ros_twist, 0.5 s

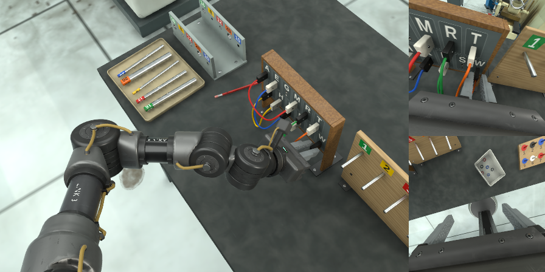R 457 11 392, 0 0 -100, 0 -100 0, 110. L 623 409 136, 84 5 -55, 7 -100 0, 16. Base. Camera 271 56 1037, 15 49 -86, 87 -48 -12

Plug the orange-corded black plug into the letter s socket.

right_twist: {linear: {x: 0.000, y: 0.000, z: 0.000}, angular: {x: 0.00, y: 0.00, z: 0.00}}
right_gripper: {position: 0.110}
left_twist: {linear: {x: 0.025, y: 0.001, z: -0.016}, angular: {x: 0.00, y: 0.00, z: 0.00}}
left_gripper: {position: 0.016}
cmd_vel: {linear: {x: 0.000, y: 0.000}, angular: {z: 0.000}}
